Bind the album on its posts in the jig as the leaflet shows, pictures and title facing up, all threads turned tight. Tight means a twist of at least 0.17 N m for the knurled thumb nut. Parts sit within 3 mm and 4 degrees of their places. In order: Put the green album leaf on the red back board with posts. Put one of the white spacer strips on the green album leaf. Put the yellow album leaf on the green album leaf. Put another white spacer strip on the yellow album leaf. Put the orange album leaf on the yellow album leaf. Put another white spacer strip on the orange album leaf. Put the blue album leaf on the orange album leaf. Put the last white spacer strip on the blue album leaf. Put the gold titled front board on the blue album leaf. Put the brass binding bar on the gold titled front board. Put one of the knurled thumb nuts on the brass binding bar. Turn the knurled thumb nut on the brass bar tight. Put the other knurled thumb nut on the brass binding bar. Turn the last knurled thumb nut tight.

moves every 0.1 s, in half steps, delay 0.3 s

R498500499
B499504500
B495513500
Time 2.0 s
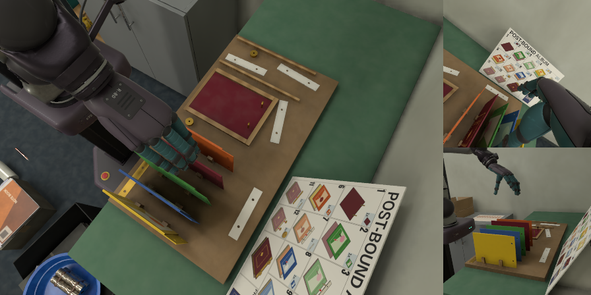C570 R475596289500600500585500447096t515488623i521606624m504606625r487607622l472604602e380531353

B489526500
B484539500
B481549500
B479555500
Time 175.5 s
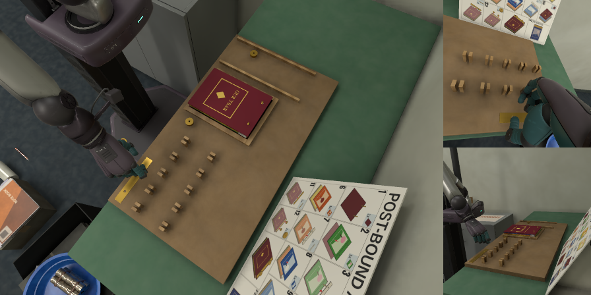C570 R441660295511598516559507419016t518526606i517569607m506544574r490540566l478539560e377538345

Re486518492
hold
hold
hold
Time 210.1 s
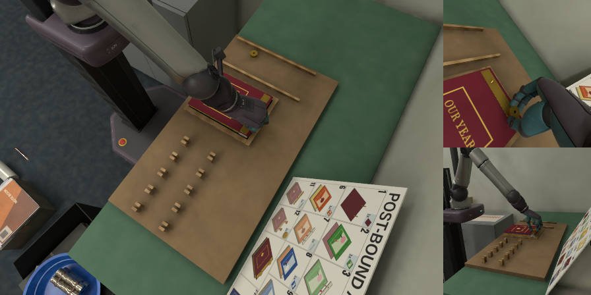C570 R516660326500600501598501482016t515531624i524562625m505561625r490542557l478542551e437539346

R497498496497630501500
R497498496499642502500
R498498499501652503500
R497498501502656501500
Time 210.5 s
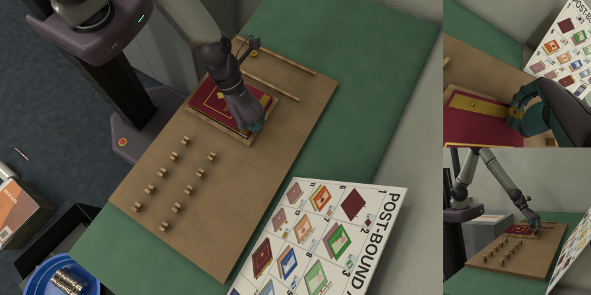C570 R516660326501600500560499420016t515530625i524562625m505560625r490543556l478542551e448536361

R497498501500656500500
R497498501500658500500
R497498501501658503500
R497498501502650501500e547594455
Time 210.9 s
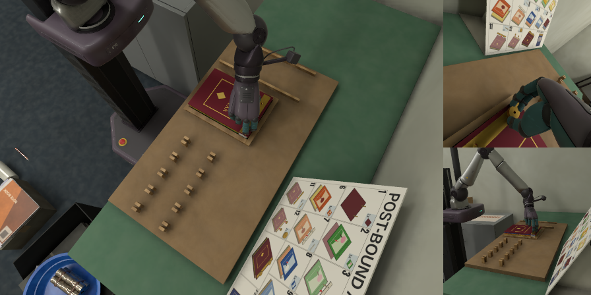C570 R516660325501600500481500402016t515530625i524561625m505560625r490543556l478542551e459543363

R497498501502608501500
hold
Rt501522493m501495498
R498498499500506500500
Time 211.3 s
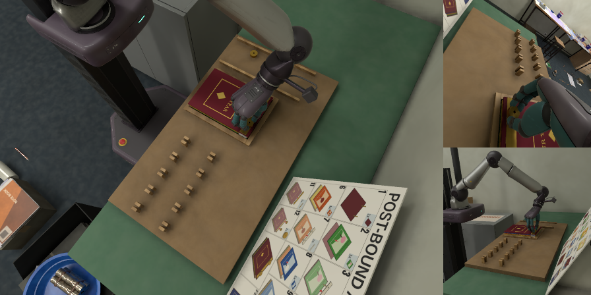C570 R516660325500600499412500452016t515530625i524561625m505560625r490543556l478542551e469556359

hold
R499498497
Rt501511497i499495499m500497499
R499498497500496500500t501500500i500499500m499500500
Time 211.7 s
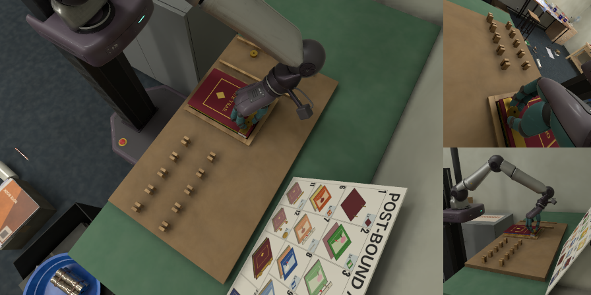C570 R516660326500600500403500477016t515530625i524562626m506561625r490543556l478542551e470561356

R499498497500494500500t500498500i500502500m500502500
R499498497501490498500t500496500i500504500m500504500
R499500497499466497500t500496500i500507500m500507500r500499502l500499501
R499500497499424497500t500497499i500505499r500497503l501497503
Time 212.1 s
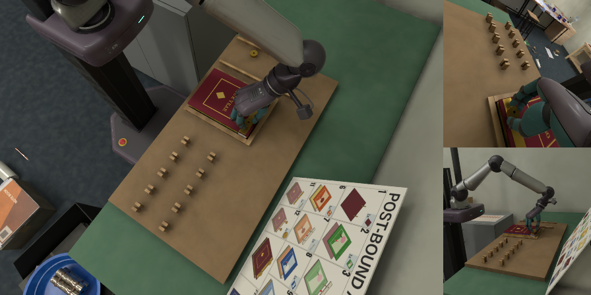C570 R516659326499600500403499477018t516528625i524562626m506561625r490543556l478542551e471561356

R500500500500384500500t500499499m500503500r500498506l500499504
R500498500500362500500r500499504l500499503
R499496502499352502500r500500503l501500505
R499496502500350500500r500500502
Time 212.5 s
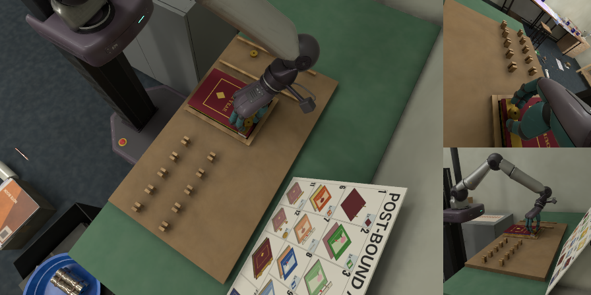C570 R516660325500600500412500453029t515525624i524568625m506568625r490540558l478540553e469558357

R499498502500348500500r500500502l501500504
R498498504500348500500r500500502l500500502
R498498504500348500500r500500502
R497498505500350500500t499501500r500500502
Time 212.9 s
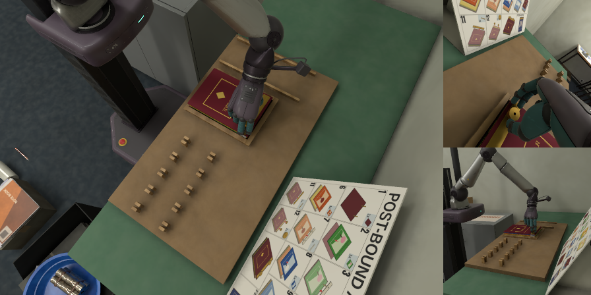C570 R516659325500600500474500404029t515525624i524569625m506568625r490540563l479539558e461546360

R497500505500350500500
R494500506502350501500t499502500
R491500504502348501500
R493500501502348501500t499502500e440532409
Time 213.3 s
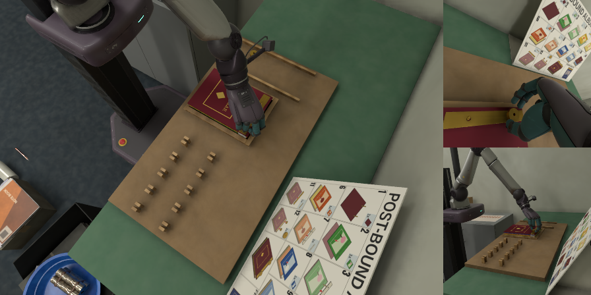C570 R517659325500600499555499417030t515524624i524569625m506568625r490540565l479539560e449537359

R492498498501350498500
R495498497501350498500
R493498496501350498500e515566438
R493500496502350501500t500501500i500499501
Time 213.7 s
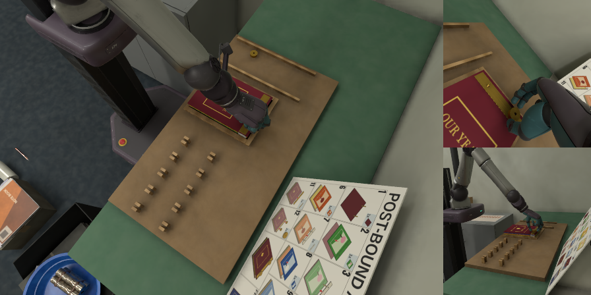C570 R517660326499600499599501487028t515525624i524569625m506568625r490540566l479539560e438538348

R494500494502350501500
R496500495502350501500
R496500495501350503500
R496500495501350503500
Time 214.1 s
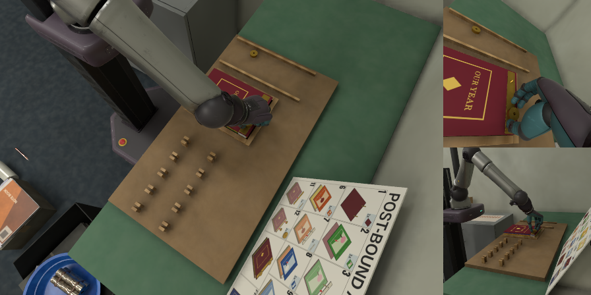C570 R516659326500600499576500566029t515525624i524569625m506568625r490540566l479539560e439547338

R496498498501376503500
R498498499501420503500
R498498499
hold
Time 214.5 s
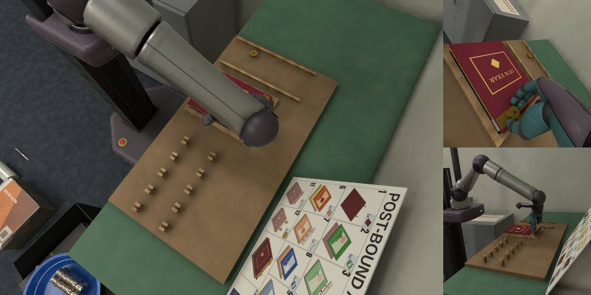C570 R516660326501600499501501600028t515526624i524568626m506568625r490540566l479539560e450562333

hold
hold
Rt500505500i500493500m500495500
hold
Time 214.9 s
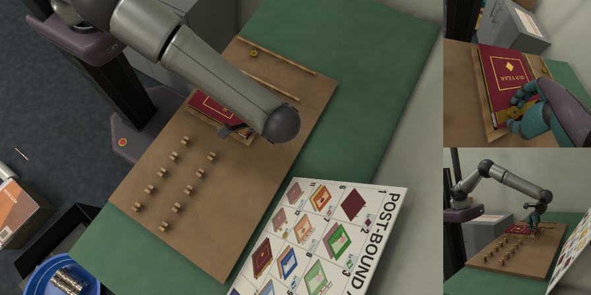C570 R516659326500600500477500597028t515526624i524568626m506568625r490540566l479539560e456568335

R497498501499502497500t500505500i500493499m500495500
Rt500499500i499498499m500495500
R497498501501504498500t500499500m500495500
R497498501500504500500t501506498i499496499m500498499
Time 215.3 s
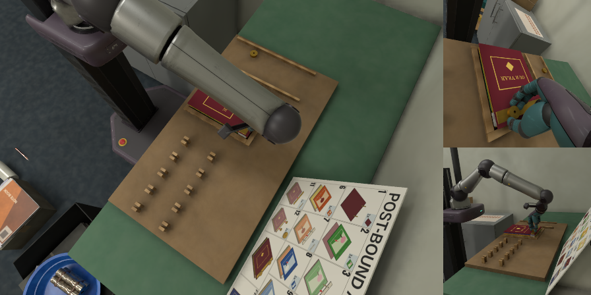C570 R516659326500600500476500597020t515529625i524563626m506564625r490540566l479539560e456568335

R498500499500506500500t501515496i499492498m500497497r500500498l500500498
R498500499500510500500t502518495i499491498m500495497r500500497
R498498499500528500500t502515496l501500497
R499498502500552500500r500500497
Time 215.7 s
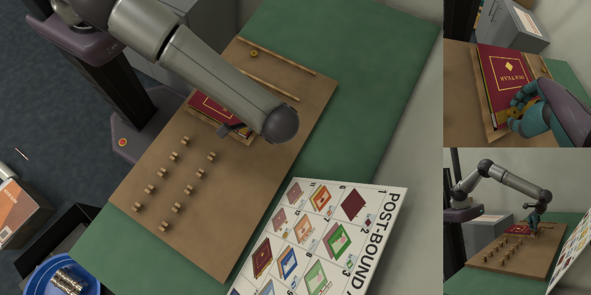C570 R516659326500600500478500598018t515529624i524562626m506562626r490540566l479539560e455567334

R499498502500590500500r500500497l501501498e450450496
R499498502501622498500m500494497r500500497l500500498
R499498502501644498500
R500498500501654498500t502515496r500500497l500500498
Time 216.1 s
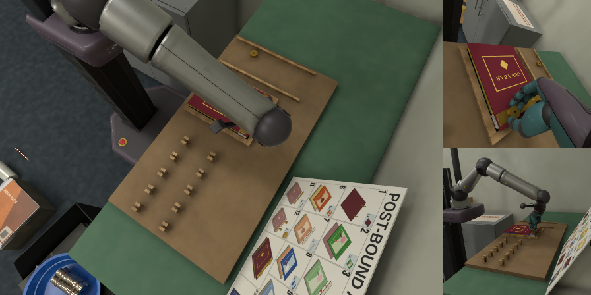C570 R516660326500600499497501600016t514530624i524561626m506562625r490540562l479540556e453566334

R500498500501656498500t502517495i498491497l500501498
R498498499499658497500t502519494i498490497m499494498l500501498
R498498499498658499500t502521493i498490496m499493497r499501498l500501498
R496498498498658499500
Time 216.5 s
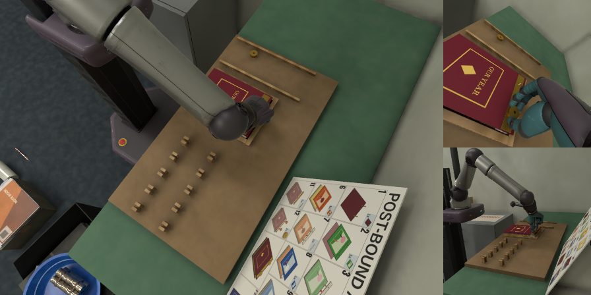C570 R516660326500600500569500573016t515530624i524561626m506561624r491540559l479540554e442553335

R498498499498658499500r500501499l500501499
R496498498498658499500m500494498r500502499l500501499e559462593
R497498496498658499500
R497498496497658501500e580498579
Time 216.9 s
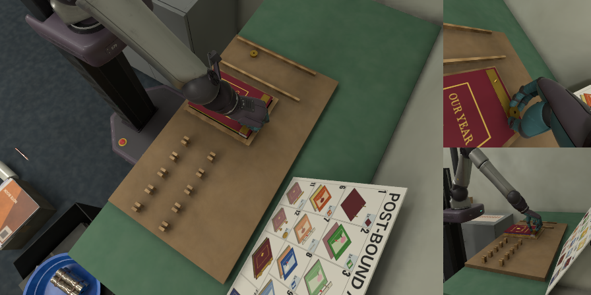C570 R516660326500600501600500492015t514530624i524560625m505561624r490541557l478541552e436541343

R496498498497656501500
R496498500499656502500
R496498500501656503500
R496498500501658503500
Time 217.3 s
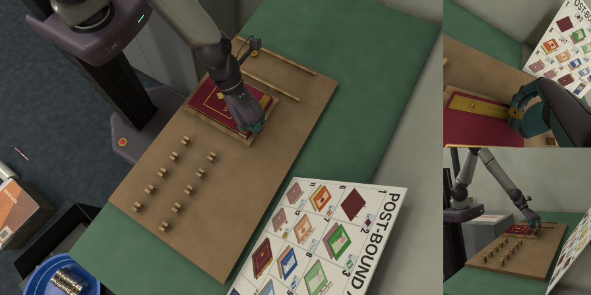C570 R516660325501600500556499417016t514530624i524560625m506561624r490542556l478542551e446536357

R495498502501658503500
R495498502501658503500
R495498502502656501500
R496500503502648501500
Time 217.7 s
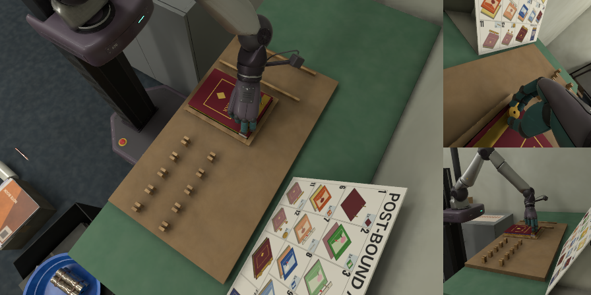C570 R516660325501600500471500404015t515530624i525560625m506560624r490542556l478542551e458543361

R497498501500606500500
R498498499502560501500
hold
hold
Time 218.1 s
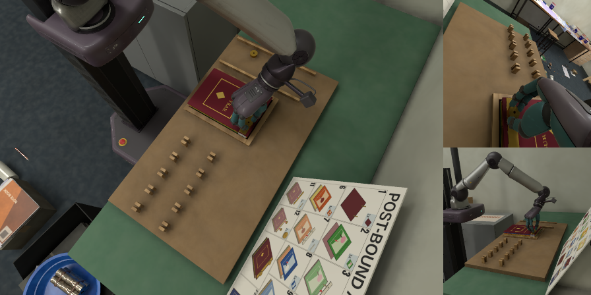C570 R516660326501600499408500460015t515530624i525560625m506560624r490542556l478542551e468556357

hold
hold
R498498499498496499500t501511497i499495499m500497499
R498498499498494499500t499500500i500499500m500499500
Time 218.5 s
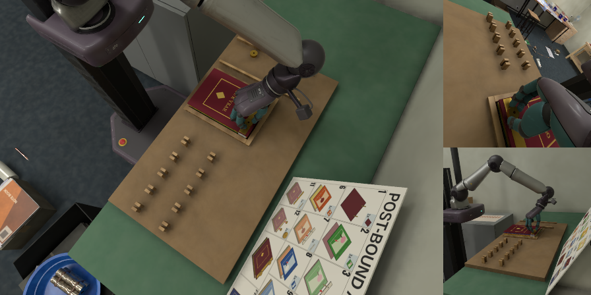C570 R516660326500600500403500477015t515530624i525560625m506560624r490542556l478542551e470561355

R499498497500492500500t500498500i500502500m500502500
R501500498500484500500t500497500i500504500m500505500e503496511
R502500496500446500500t500497499i500507499m500507500r500499502l500499501
R501500498498402499500i499506500r500498506l501497503
R501498498500370500500t500499500m501503501r500499505l500499504
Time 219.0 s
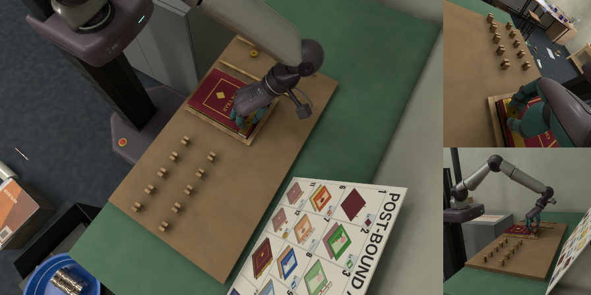C570 R515659326500600500403500475019t515527625i525561625m506560625r490542556l478542551e469561355

R500498500500356500500l500499503
R502498501500350500500t500501500r500500502l500501504e439422520
R500498500500348500500r500500502l501499504
R501498503500348500500r500500502l501499504
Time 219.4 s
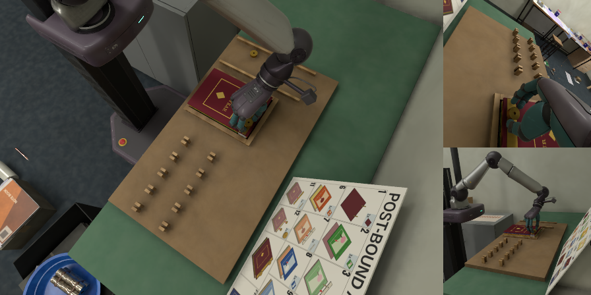C570 R516660325500600500422500438029t515524624i524568625m506567625r490541560l478540554e467554359

R498498504500348500500r500500502
R498498504498348499500r500500502
R497498505500348500500r500500502
R496500507500348500500
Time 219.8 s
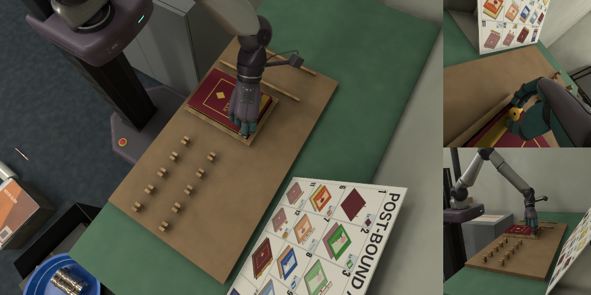C570 R516660325500600500494500400029t515525624i524568625m507568625r490541563l479539558e456542361

R494500506502348501500t499502500
R492500502502348501500
R493498501500348500500e442542405
R492498498501350498500
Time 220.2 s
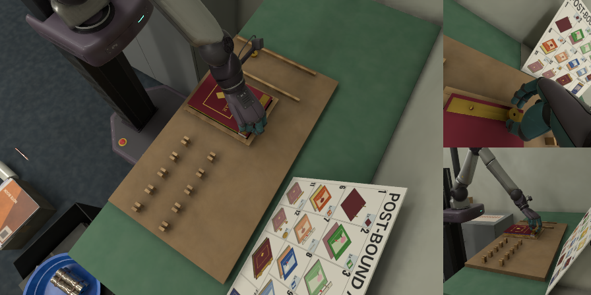C570 R517659325500600499572499430029t516524624i524568625m507568625r490541565l479539560e445536357

R495498497501350498500t501500500
R495498497501350498500
R495498497500348500500
R494498494502348501500t499500500e564590462
